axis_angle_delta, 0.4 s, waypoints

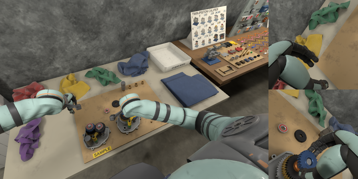R 412 -179 118, 0 0 -100, 97 -23 0, 34, tips 13 15 104, 20 62 105, 6 63 106. L 520 36 160, 0 0 -100, -96 27 0, 38, tips 12 -14 104, 20 -64 105, 5 -64 105. Base. Camera 78 -40 688, 57 -33 -75, -49 -87 1

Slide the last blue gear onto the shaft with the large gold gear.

right position: -0.1 0.0 -2.1; rotation: 0.62 0.37 0.69 0.1; gripper: 1.9; thumb: 0.0 0.7 -0.1; index: 0.0 -0.2 0.0; middle: 0.0 -0.4 -0.1
left position: 0.0 0.0 0.0; gripper: 3.8; thumb: 0.0 0.0 0.0; index: 0.0 0.0 0.0; middle: 0.0 0.0 0.0
base: 0.0 0.0 0.0
